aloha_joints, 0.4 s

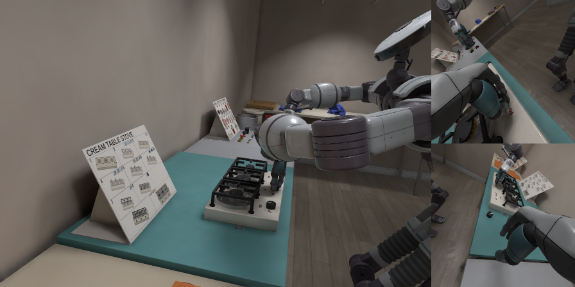R joints 100 94 -80 117 118 -59 -58, 512 -441 143, 0 -1 -100, 34 94 -1, 41, tips 21 27 153, 30 89 155, 6 89 154. L joints 110 55 -98 123 103 -51 -43, 517 81 74, -1 0 -100, 19 98 0, 24, tips 22 -37 152, 30 -81 154, 5 -81 154. Torso joints 424. Base. Camera 480 1356 532, 22 -95 -24, -97 -24 8
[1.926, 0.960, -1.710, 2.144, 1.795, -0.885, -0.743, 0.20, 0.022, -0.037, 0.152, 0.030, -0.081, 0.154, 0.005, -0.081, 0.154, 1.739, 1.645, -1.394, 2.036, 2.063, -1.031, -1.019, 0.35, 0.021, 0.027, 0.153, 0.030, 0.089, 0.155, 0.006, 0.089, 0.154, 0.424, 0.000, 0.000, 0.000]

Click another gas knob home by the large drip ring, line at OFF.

[1.909, 0.959, -1.715, 2.138, 1.782, -0.875, -0.750, 0.07, 0.025, -0.065, 0.142, 0.029, -0.061, 0.148, 0.006, -0.070, 0.150, 1.739, 1.644, -1.394, 2.036, 2.063, -1.031, -1.018, 0.35, 0.021, 0.028, 0.153, 0.029, 0.090, 0.154, 0.006, 0.089, 0.154, 0.424, 0.000, 0.000, 0.000]
